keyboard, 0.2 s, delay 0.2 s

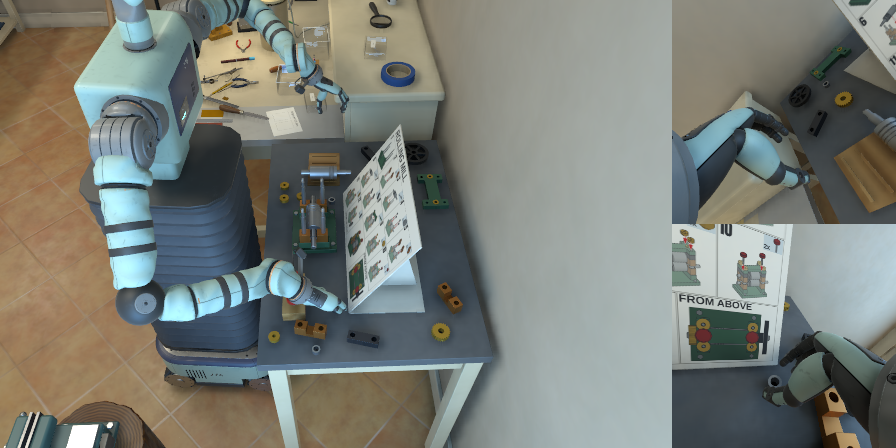R -3 1081 682, 26 88 39, 83 1 -55, 23, tips 13 15 104, 13 64 106, 5 37 63. L -14 942 1289, 0 100 0, -99 0 -13, 55, tips 13 -5 105, 18 -73 106, 3 -72 105. Base. Camera 1113, 0 75 66, 100 0 0

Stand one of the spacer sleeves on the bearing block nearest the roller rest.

R> f4
